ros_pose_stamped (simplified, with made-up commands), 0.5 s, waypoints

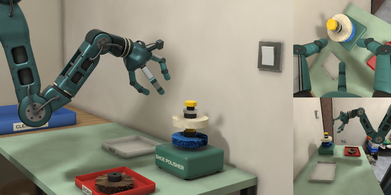R 506 114 291, 59 16 -79, -67 -44 -59, 74, tips 0 -46 153, 39 23 152, -39 22 152. Base. Camera 305 -1165 479, 13 98 -17, 99 -13 1
pose: {position: {x: 0.5057, y: 0.1143, z: 0.2915}, orientation: {x: -0.818, y: 0.474, z: -0.230, w: 0.230}}
gripper: {position: 0.0738}
thumb: {thumb_x: 0.0000, thumb_y: -0.0456, thumb_z: 0.1526}
index: {index_x: 0.0391, index_y: 0.0226, index_z: 0.1521}
middle: {middle_x: -0.0388, middle_y: 0.0224, middle_z: 0.1519}
base: {forward: 0.0000, left: 0.0000, turn_left: 0.000}

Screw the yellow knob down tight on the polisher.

finished: true
